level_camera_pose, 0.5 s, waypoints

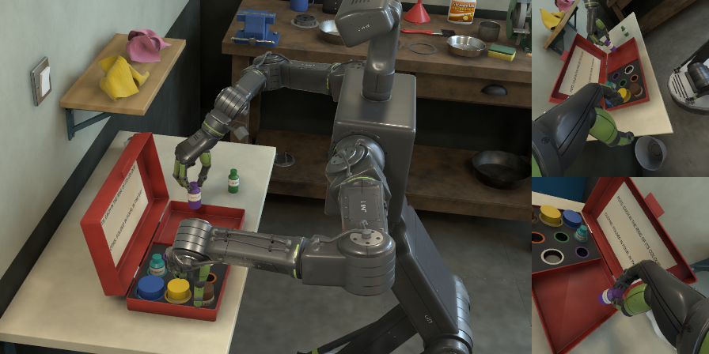R -132 993 1533, 0 100 0, -89 0 -46, 13, tips 15 31 124, 23 60 125, 6 59 125, -10 43 56, -22 42 51. L -92 962 1109, -1 100 0, 18 0 -98, 63, tips 15 -8 125, 24 -85 126, 7 -86 126, -10 -40 66, -22 -39 60. Base. Camera 1965, 3 53 85, 100 -5 0
R467748633500600500411500454013t500500500i500500500m500500500r500500500l500500500 L477740527499600500518500402063t500500500i500500500m500500500r500500500l500500500 B500500500

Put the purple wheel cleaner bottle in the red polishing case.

R461749608500600501419500441000t500512497i499495499m500493497
